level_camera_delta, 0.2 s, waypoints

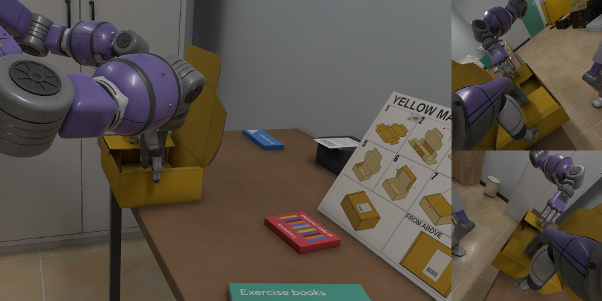R -119 333 884, 0 100 0, -36 0 93, 56, tips 15 12 124, 21 83 125, 4 83 125, -13 83 122. L -196 327 1088, 1 100 -1, -35 1 94, 55, tips 15 -11 124, 21 -80 125, 4 -82 125, -12 -83 122. Base. Camera 1172, 3 31 95, 100 -8 0

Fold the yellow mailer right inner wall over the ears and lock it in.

R500502498499500500501t500500500i500500500m500501501r500500500 L500507501501500501504t500500500i500498501m499494502r500500500 B500500500
